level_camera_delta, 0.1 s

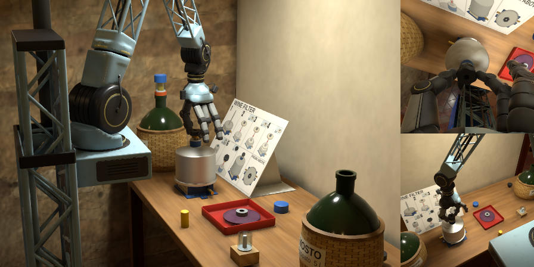R -17 546 1997, -1 100 0, 63 1 -78, 40, tips 0 -34 176, 30 95 176, 0 29 177, -30 94 176. Camera 774, 0 27 96, 100 0 0

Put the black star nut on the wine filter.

R500499499500548500485t500512496i500500500m500483495
